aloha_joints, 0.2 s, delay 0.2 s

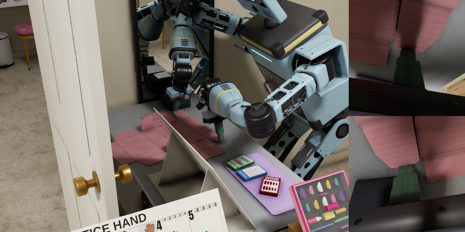R joints 148 19 -143 110 94 -59 -25, 484 -215 30, 9 -31 -95, 97 24 1, 0. L joints 100 24 -84 112 75 -112 11, 403 117 30, -7 30 -95, -97 -24 0, 0. Torso joints 352. Base. Camera 1030 1490 875, -27 -85 -44, -95 32 -3
[1.749, 0.416, -1.468, 1.951, 1.305, -1.957, 0.190, 0.00, 2.584, 0.339, -2.502, 1.920, 1.642, -1.026, -0.436, 0.00, 0.352, 0.000, 0.000, 0.000]

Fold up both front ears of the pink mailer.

[1.753, 0.427, -1.391, 1.986, 1.311, -1.881, 0.180, 0.00, 2.613, 0.350, -2.437, 1.936, 1.708, -1.040, -0.469, 0.00, 0.351, 0.000, 0.000, 0.000]
